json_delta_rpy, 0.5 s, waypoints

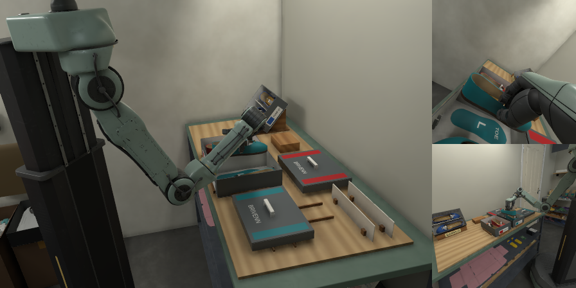R 263 525 165, -16 22 -96, -44 86 27, 0, tips 20 46 148, 31 64 150, 8 64 149, -14 51 67. Base. Camera 731 -659 767, -40 82 -41, 91 41 -7

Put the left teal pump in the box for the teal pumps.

{"arm": {"position": {"x": 0.8, "y": 1.7, "z": -21.4}, "rotation": {"roll": -0.1, "pitch": 0.1, "yaw": 0.0}, "thumb": {"thumb_x": 1.8, "thumb_y": 10.2, "thumb_z": -3.1}, "index": {"index_x": -2.0, "index_y": -6.7, "index_z": -2.8}, "middle": {"middle_x": -0.7, "middle_y": -5.8, "middle_z": -2.9}, "ring": {"ring_x": 0.0, "ring_y": 0.0, "ring_z": -0.1}}}
